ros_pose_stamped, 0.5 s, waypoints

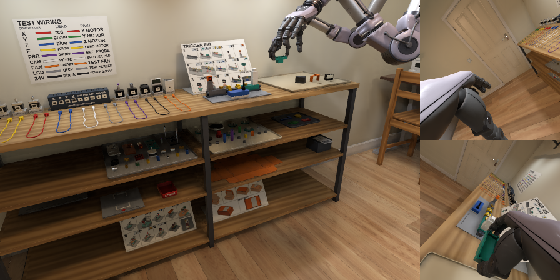R 528 -260 1029, 0 0 -100, 86 51 0, 61, tips 15 10 124, 24 86 126, 5 86 125, -12 42 56, -28 40 51. L 472 335 1141, 12 23 -97, -62 -74 -25, 96, tips 15 12 123, 26 -105 124, 5 -106 125, -16 -106 122, -40 -102 103. Base. Camera 456 1384 1236, 27 -88 -39, -96 -27 -5
right_pose: {position: {x: 0.5281, y: -0.2595, z: 1.0292}, orientation: {x: -0.494, y: -0.869, z: -0.001, w: 0.002}}
right_gripper: {position: 0.0607}
right_thumb: {thumb_x: 0.0146, thumb_y: 0.0102, thumb_z: 0.1242}
right_index: {index_x: 0.0240, index_y: 0.0858, index_z: 0.1255}
right_middle: {middle_x: 0.0050, middle_y: 0.0859, middle_z: 0.1251}
right_ring: {ring_x: -0.0117, ring_y: 0.0424, ring_z: 0.0561}
right_little: {little_x: -0.0276, little_y: 0.0397, little_z: 0.0514}
left_pose: {position: {x: 0.4724, y: 0.3346, z: 1.1409}, orientation: {x: -0.933, y: 0.336, z: -0.018, w: 0.127}}
left_gripper: {position: 0.0960}
left_thumb: {thumb_x: 0.0150, thumb_y: 0.0120, thumb_z: 0.1231}
left_index: {index_x: 0.0259, index_y: -0.1054, index_z: 0.1244}
left_middle: {middle_x: 0.0050, middle_y: -0.1062, middle_z: 0.1253}
left_ring: {ring_x: -0.0161, ring_y: -0.1063, ring_z: 0.1217}
left_little: {little_x: -0.0397, little_y: -0.1020, little_z: 0.1032}
base: {forward: 0.0000, left: 0.0000, turn_left: 0.000}

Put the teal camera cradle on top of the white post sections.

right_pose: {position: {x: 0.5280, y: -0.2603, z: 1.0295}, orientation: {x: -0.494, y: -0.869, z: -0.002, w: 0.001}}
right_gripper: {position: 0.0458}
right_thumb: {thumb_x: 0.0178, thumb_y: 0.0428, thumb_z: 0.1174}
right_index: {index_x: 0.0230, index_y: 0.0694, index_z: 0.1244}
right_middle: {middle_x: 0.0050, middle_y: 0.0697, middle_z: 0.1221}
right_ring: {ring_x: -0.0116, ring_y: 0.0424, ring_z: 0.0561}
right_little: {little_x: -0.0274, little_y: 0.0397, little_z: 0.0513}
left_pose: {position: {x: 0.4722, y: 0.3341, z: 1.1407}, orientation: {x: -0.933, y: 0.336, z: -0.017, w: 0.128}}
base: {forward: -0.0214, left: 0.0550, turn_left: 0.085}
